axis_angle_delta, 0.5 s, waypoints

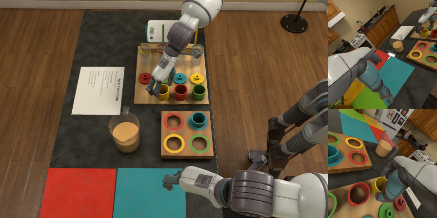R 752 119 70, 0 0 -100, 62 79 0, 63, tips 21 17 153, 30 100 155, 5 101 154. L 598 639 297, -1 -1 -100, -95 32 0, 119, tips 21 14 152, 30 -130 154, 6 -130 154. Base. Camera 660 901 1125, 6 -54 -84, -99 -12 1

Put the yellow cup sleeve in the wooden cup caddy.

right position: 0.1 0.0 -2.0; rotation: 0.01 -0.96 -0.27 0.1; gripper: 6.3; thumb: 0.0 -0.1 0.0; index: 0.0 0.1 0.0; middle: 0.0 -0.2 0.0
left position: 0.0 0.0 0.0
base: 0.0 0.0 0.0
